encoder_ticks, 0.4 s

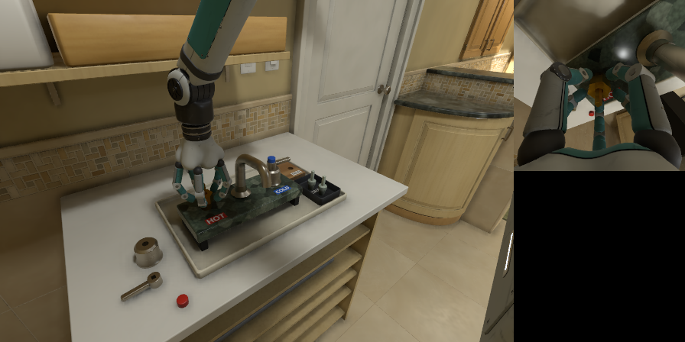R joints -8 53 88 0 39 -167, 646 81 112, 0 0 -100, -100 9 0, 46, tips 0 -31 146, 29 -10 147, 18 25 146, -18 25 146, -29 -9 146. Torso joints 861. Base. Camera 205 346 469, 61 -61 -51, -71 -71 0
1961,2657,3047,2051,2488,143,46,0,-31,146,29,-10,147,18,25,146,-18,25,146,-29,-9,146,861,0,0,2048

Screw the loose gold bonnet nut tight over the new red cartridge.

1959,2656,3048,2049,2486,173,35,0,-25,146,22,-7,147,14,19,146,-15,21,146,-23,-8,146,861,0,0,2048
